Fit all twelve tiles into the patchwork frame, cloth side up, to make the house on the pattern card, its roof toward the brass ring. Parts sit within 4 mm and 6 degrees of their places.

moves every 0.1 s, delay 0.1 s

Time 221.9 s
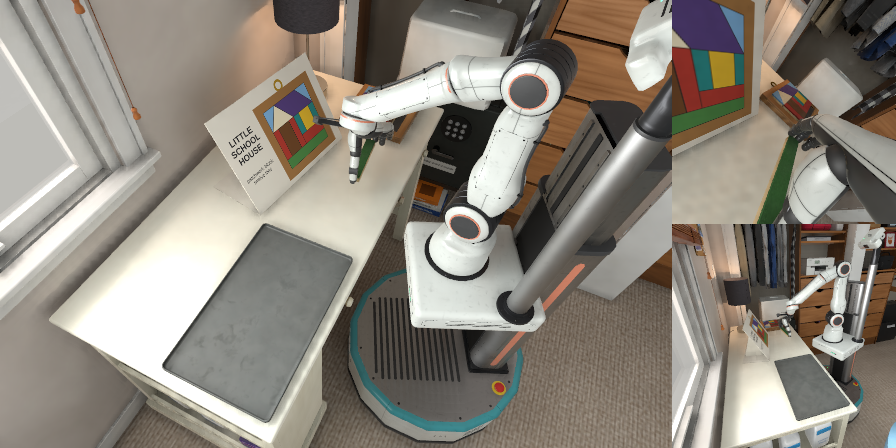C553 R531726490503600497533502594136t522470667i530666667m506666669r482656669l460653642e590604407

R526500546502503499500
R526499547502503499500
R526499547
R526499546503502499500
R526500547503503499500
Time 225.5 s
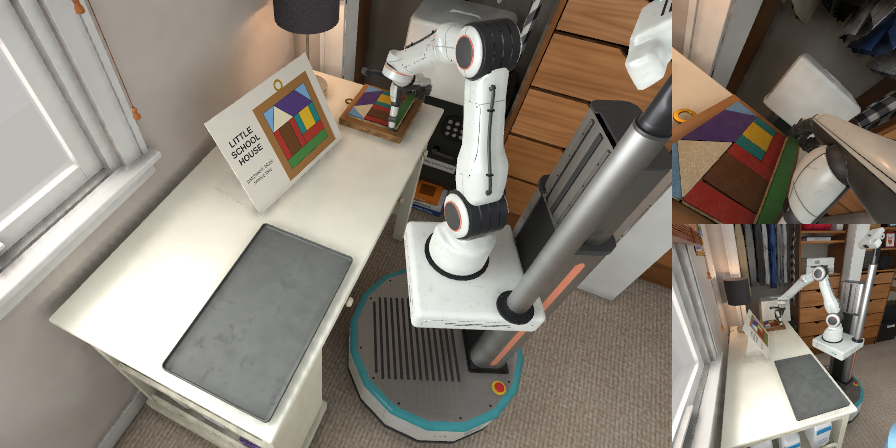C553 R568732556506600503544494590136t523470667i530666667m506665670r482656669l460653642e578611441

R499504499
R499504498
R499501497
R499499497
R500499498
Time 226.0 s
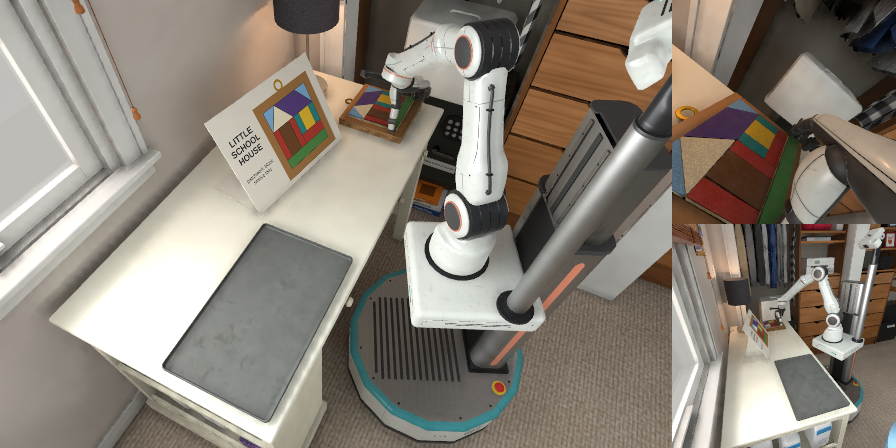C553 R567734555506600504544494590136t522470667i530666667m506666670r482656669l460653642e578611442

R500501499499500500500
R501502500498500501500
R501502500498500501500
R500501500499500501500
hold
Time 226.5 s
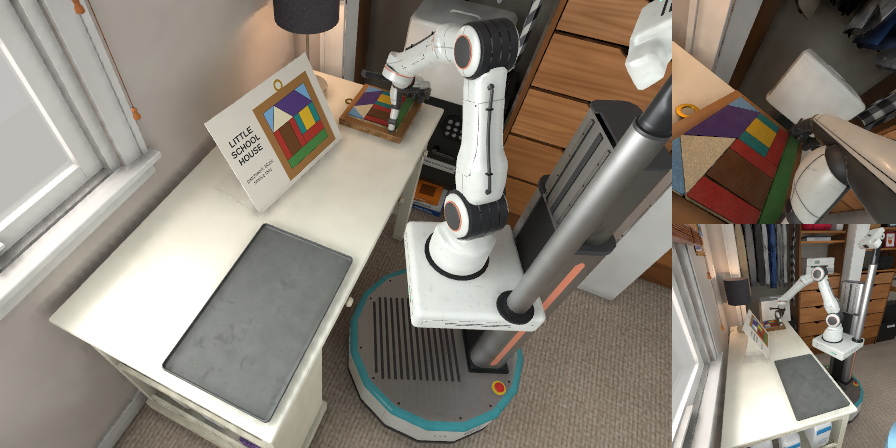C553 R567735555505600501544497590136t522470667i530666667m506666670r482656669l460653642e578611443

R500499499
R500499499500500500500t498502500
hold
hold
Rt499502501i500492503m500492502
Rt499501500i500497501m500497501
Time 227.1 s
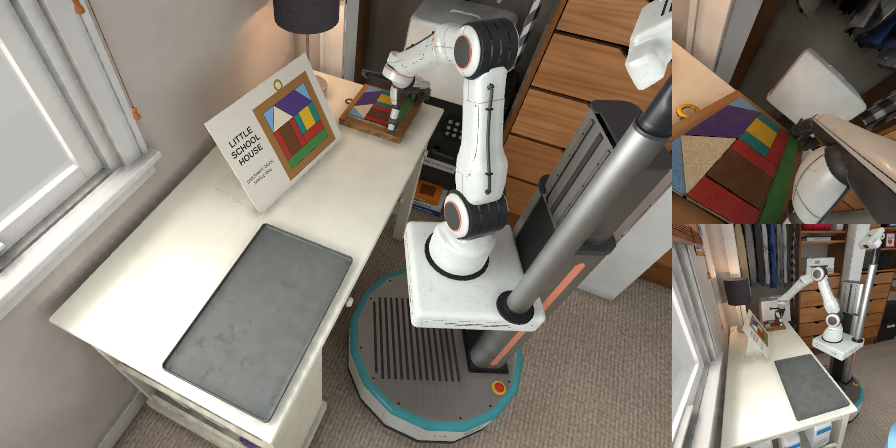C553 R567735555505600501544497590136t522470666i530666667m506665670r482656669l460653642e578611443

Rt499500500i500501500m500501500r500501500
Rt499499499i500501499m500501499r500502499l500502499
Rt498498499i500501499m500502498r500502498l500503498
Rt501497498i500502498m500502498r500503498l500503498
Rt498494497i500505495m500506494r500508495l500507495
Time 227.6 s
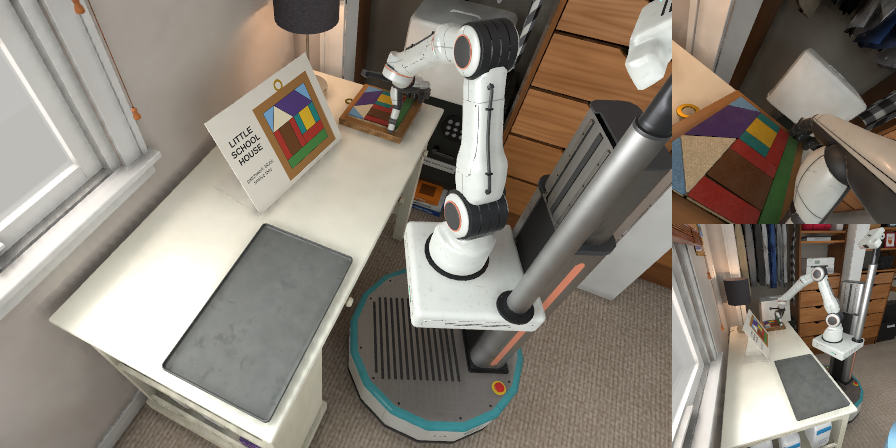C553 R567735555505600501544497590136t521467665i530668666m506668668r482657668l460655640e578611443

Rt500494497m500505494r500508493l500510491
Rt500496498i500502497m500502496r500508493l500509492
Rt501499499r500508494l500507494
Ri500499500
Rl500501499
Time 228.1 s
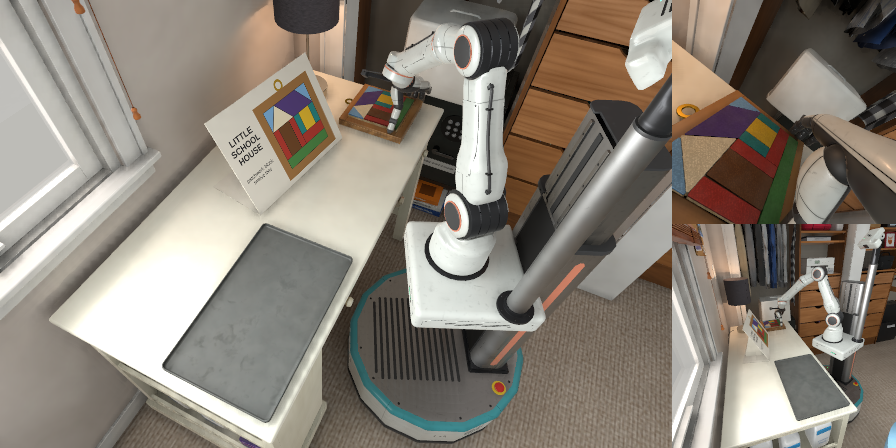C553 R567735555505600501544497590136t521461662i530672661m506672662r482670658l460668629e578611443

hold
hold
R500490499
R500481498
R500475496
R501474493
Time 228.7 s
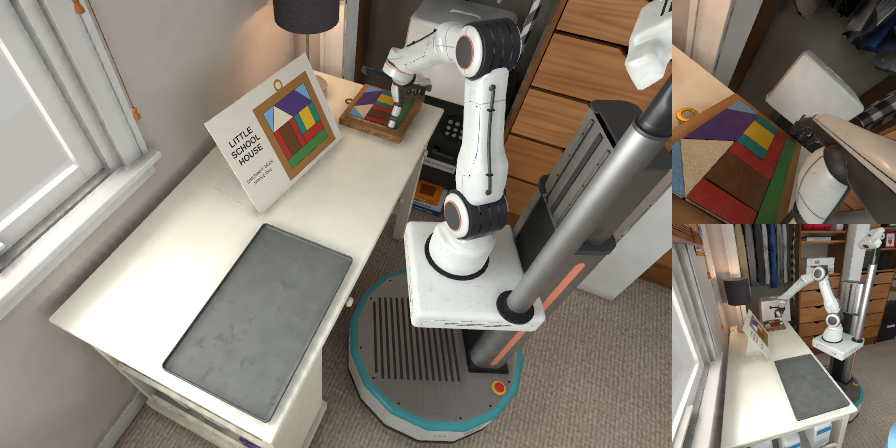C553 R567731555505600501544497590136t521461662i530671661m506672662r482672657l460667631e579610441

R502468487
R503465481499500500500
R503464479
R503467481
R503476485
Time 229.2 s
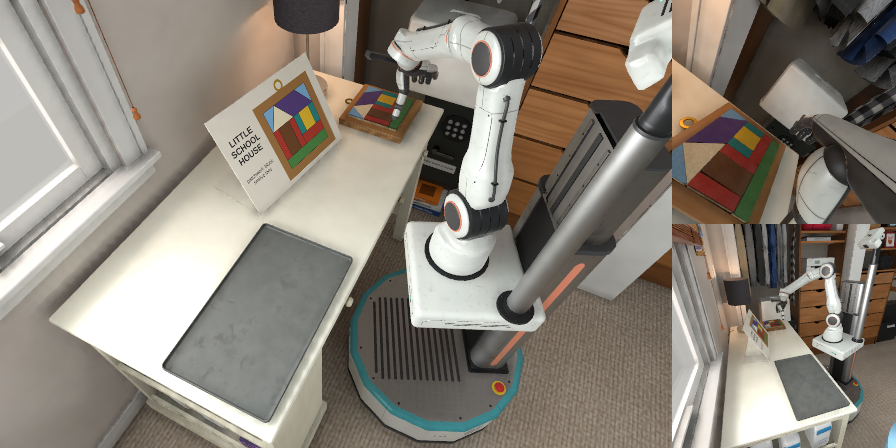C553 R568714547505600501544497590136t521461662i530671661m506672662r482672657l460667631e583606427

R502483489
R501491494
R500497498
hold
hold
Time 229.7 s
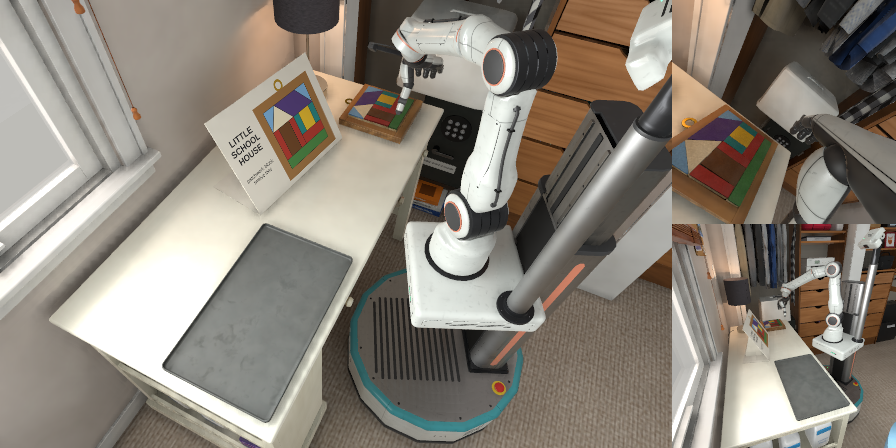C553 R569706542505600501544497590136t521461662i530671661m506672662r482672657l460667631e585604419

hold
hold
hold
hold
hold
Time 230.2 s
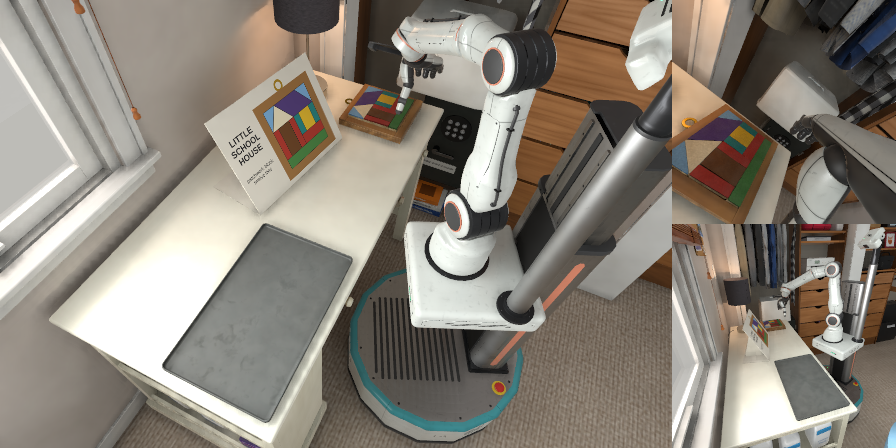C553 R569706543505600500544498590136t521461662i530671661m506672662r482672657l460667631e585604420

hold
hold
hold
hold
hold
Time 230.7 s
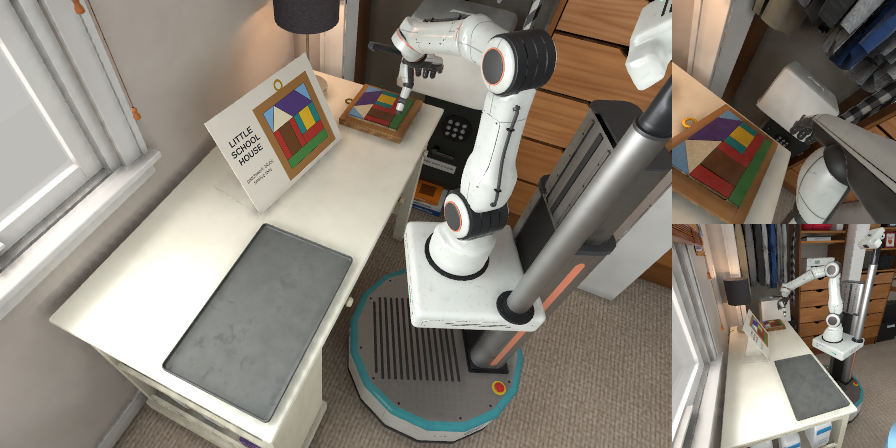C553 R569706543505600500544498590136t521461662i530671661m506672662r482672657l460667631e585604420

done
